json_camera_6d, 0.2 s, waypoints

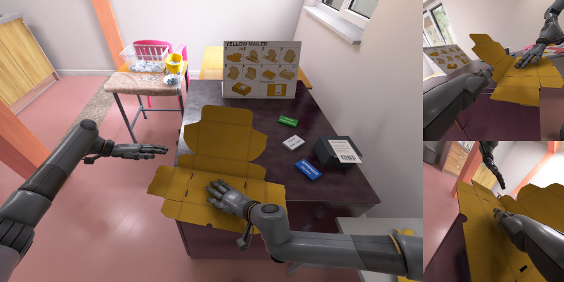R 54 244 662, -13 56 82, -59 -70 40, 28, tips 58 103 74, 33 143 97, 6 152 102, -22 142 100. L -256 106 725, 42 79 44, -84 53 -15, 28, tips 58 -103 74, 33 -143 96, 6 -153 102, -22 -144 98. Base. Head 0 46. Camera 1477, 0 -70 -72
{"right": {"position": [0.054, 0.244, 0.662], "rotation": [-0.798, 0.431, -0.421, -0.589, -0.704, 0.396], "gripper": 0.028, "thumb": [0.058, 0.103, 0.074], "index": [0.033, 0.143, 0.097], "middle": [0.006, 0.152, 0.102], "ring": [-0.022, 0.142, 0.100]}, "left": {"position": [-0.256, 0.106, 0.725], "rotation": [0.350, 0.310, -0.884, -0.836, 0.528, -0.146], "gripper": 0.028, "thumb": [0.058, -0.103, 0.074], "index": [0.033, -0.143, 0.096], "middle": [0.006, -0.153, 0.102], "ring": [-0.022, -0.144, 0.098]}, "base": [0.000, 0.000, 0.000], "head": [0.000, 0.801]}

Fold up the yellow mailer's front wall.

{"right": {"position": [0.056, 0.244, 0.659], "rotation": [-0.801, 0.425, -0.422, -0.589, -0.684, 0.430], "gripper": 0.012, "thumb": [0.057, 0.103, 0.074], "index": [0.033, 0.143, 0.096], "middle": [0.006, 0.142, 0.111], "ring": [-0.022, 0.144, 0.097]}, "left": {"position": [-0.261, 0.119, 0.714], "rotation": [0.348, 0.309, -0.885, -0.835, 0.531, -0.143], "gripper": 0.028, "thumb": [0.059, -0.103, 0.074], "index": [0.033, -0.143, 0.097], "middle": [0.006, -0.153, 0.102], "ring": [-0.022, -0.144, 0.097]}, "base": [0.000, 0.000, 0.000], "head": [-0.008, 0.801]}
